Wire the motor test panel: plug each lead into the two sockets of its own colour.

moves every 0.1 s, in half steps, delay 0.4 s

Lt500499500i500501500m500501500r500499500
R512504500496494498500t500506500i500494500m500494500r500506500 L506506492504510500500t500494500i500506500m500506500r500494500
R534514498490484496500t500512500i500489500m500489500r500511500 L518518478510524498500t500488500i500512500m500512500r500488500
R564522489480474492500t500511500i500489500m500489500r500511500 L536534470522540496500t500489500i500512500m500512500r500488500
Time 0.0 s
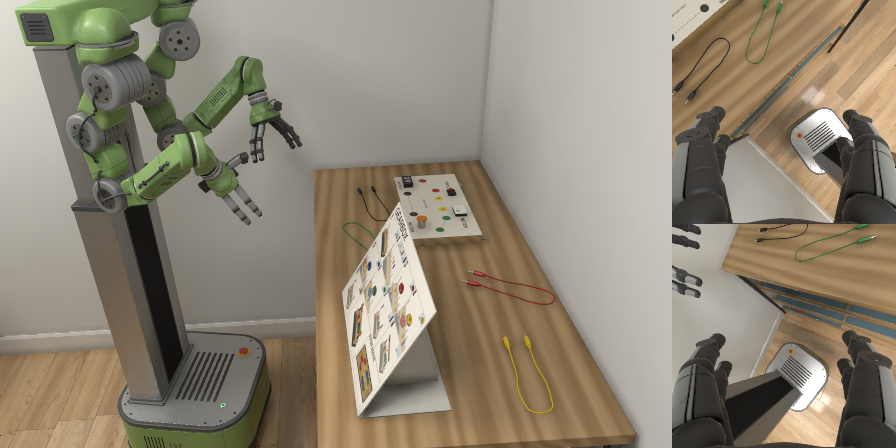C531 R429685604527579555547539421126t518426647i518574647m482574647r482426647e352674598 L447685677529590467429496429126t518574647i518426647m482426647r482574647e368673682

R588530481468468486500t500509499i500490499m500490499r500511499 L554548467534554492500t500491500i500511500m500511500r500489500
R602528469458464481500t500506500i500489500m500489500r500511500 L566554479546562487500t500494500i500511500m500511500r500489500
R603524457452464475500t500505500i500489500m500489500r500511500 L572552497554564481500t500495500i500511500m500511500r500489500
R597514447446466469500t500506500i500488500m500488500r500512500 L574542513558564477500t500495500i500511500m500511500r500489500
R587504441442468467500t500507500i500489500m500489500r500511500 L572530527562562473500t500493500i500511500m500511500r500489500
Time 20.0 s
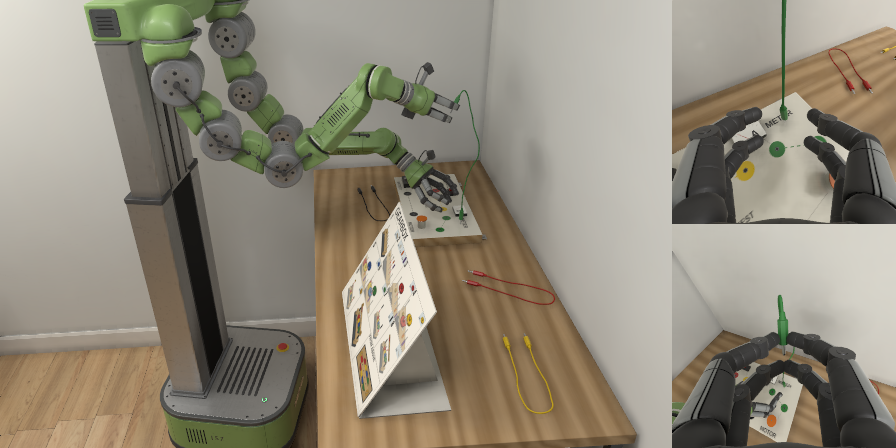C531 R569642633579547538543501410006t518489646i518511646m482505645r482494645e459661601 L573718649569556454446499416050t518533646i518467646m482467646r482533647e453676687

L520500488492500500500t500490500i500510500m500510500r500490500
L534500482488502500500t500489498i500515497m500515497r500484497
L544498475486502498500t500499500i500501500m500501500r500499500
L540498478490500498500t500498501i500501501m500501501r500499501
L530496480t500488497i500516495m500516495r500484495
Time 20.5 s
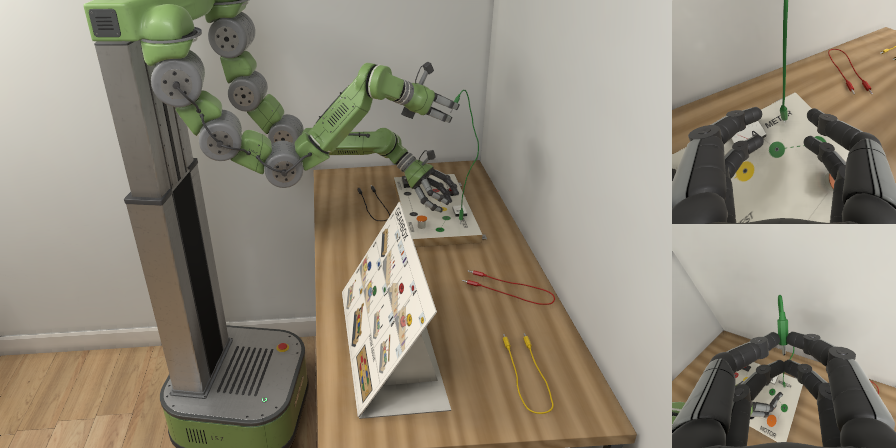C531 R569642633579547538543501410006t518489646i518511646m482505645r482494645e459661601 L574718648569555454446498416048t518532647i518468646m482468646r482532647e454676687

L516494486t500499500i500501500m500501500r500499500
L504496494500500500500t500501501i500498501m500498501
hold
hold
Lt500495500i500504501m500504501r500496501
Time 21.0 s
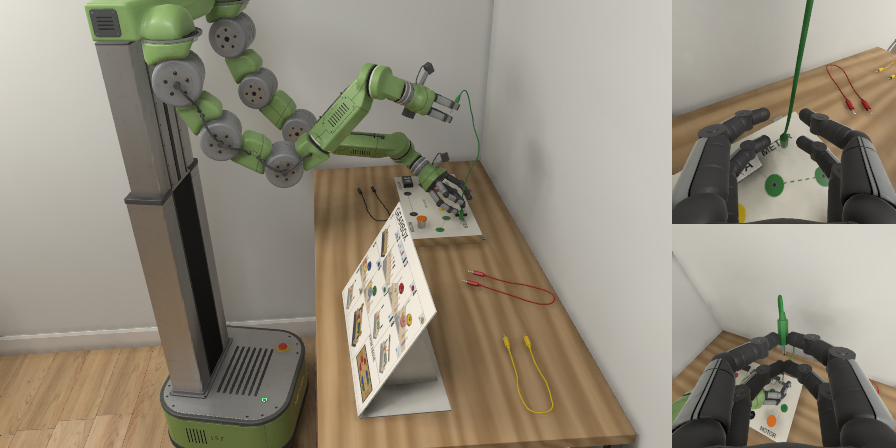C531 R569642633579547538543501410006t518489646i518511646m482505645r482494645e459661601 L584718643569551449445491417026t518521646i518479646m482479646r482520646e465671686

Lt500494499i500505500m500505500r500496500
Lt500494500i500505500m500505500r500495500
Lt500495500i500506500m500506500r500495500
Lt500495500i500505500m500505500r500495500
Lt500495500i500506500m500506500r500495500
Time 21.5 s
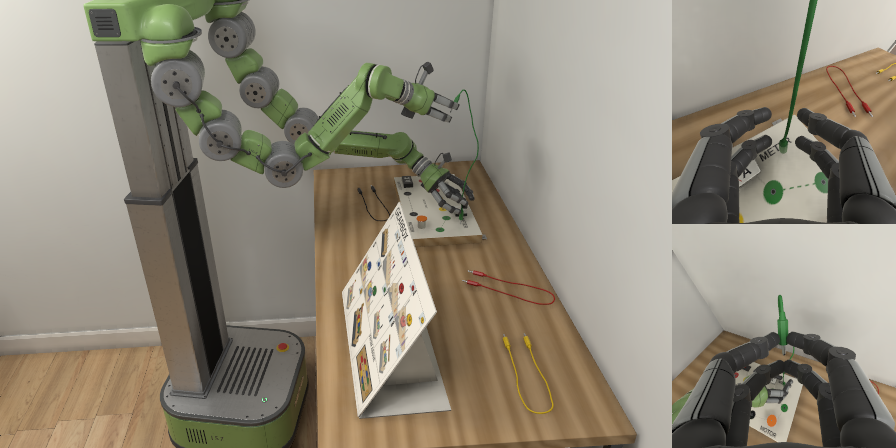C531 R569642633579547538543501410006t518489646i518511646m482505645r482494645e459661601 L585718642569551448445491417027t518521647i518478647m482478647r482522646e466670685

Lt500496500i500505500m500505500r500495500
Lt500496499i500506498m500506498r500494498
Lt500487494i500520491m500520491r500480491
Lt500497499i500504499m500504499r500496499
Lt500503501i500497502m500499501r500500501
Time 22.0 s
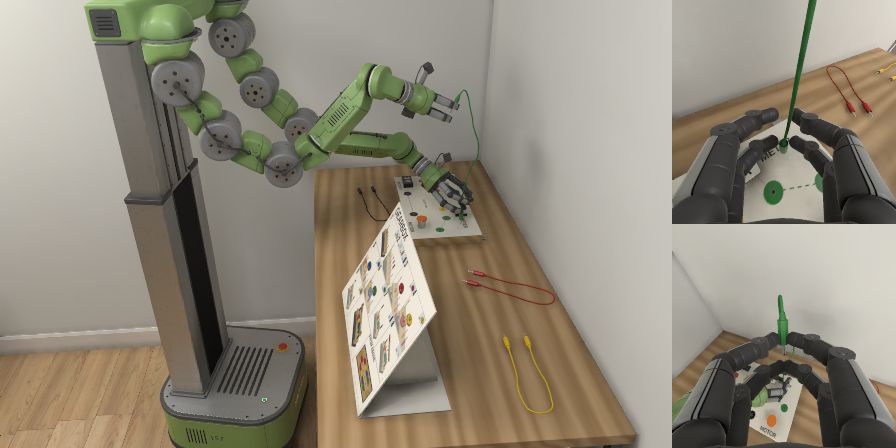C531 R569642633579547538543501410006t518489646i518511646m482505645r482494645e459661601 L585718642569551448445491417011t518513647i518486647m482486647r482515647e466670685

Li500496502
Lr500499501
hold
hold
hold
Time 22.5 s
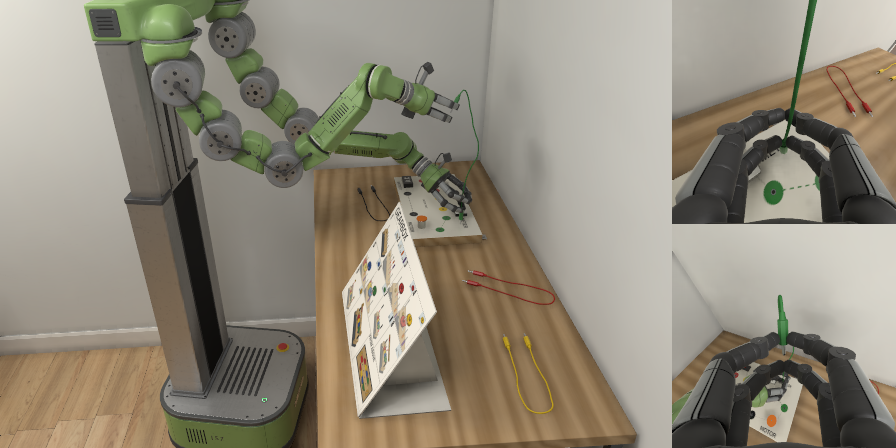C531 R569642633579547538543501410006t518489646i518511646m482505645r482494645e459661601 L585718642569551448445491417000t518508646i518493646m482491647r482510646e466670685

Lt500506500i500494500m500495499r500505499
Lt500511500i500488500m500487499r500512499
Lt500514500i500485500m500484499r500517499
Lm500489500r500512500
Lr500506500
